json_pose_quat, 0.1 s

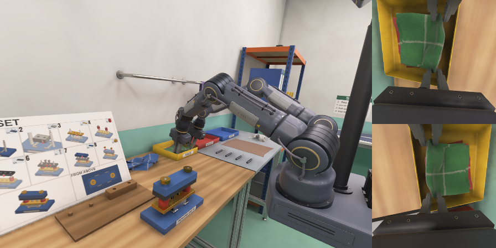R 667 -82 42, 24 9 -97, 97 0 24, 14. L 667 45 42, 24 -9 -97, -97 0 -24, 14. Base. Camera 45 832 406, 58 -79 -20, -79 -60 9
{"right": {"position": [0.667, -0.082, 0.042], "rotation": [0.053, 0.696, 0.706, 0.116], "gripper": 0.014}, "left": {"position": [0.667, 0.045, 0.042], "rotation": [0.055, -0.699, 0.703, -0.116], "gripper": 0.014}, "base": [0.000, 0.000, 0.000]}

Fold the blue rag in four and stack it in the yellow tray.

{"right": {"position": [0.661, -0.081, 0.059], "rotation": [0.053, 0.698, 0.705, 0.113]}, "left": {"position": [0.660, 0.046, 0.061], "rotation": [0.055, -0.698, 0.705, -0.111]}}
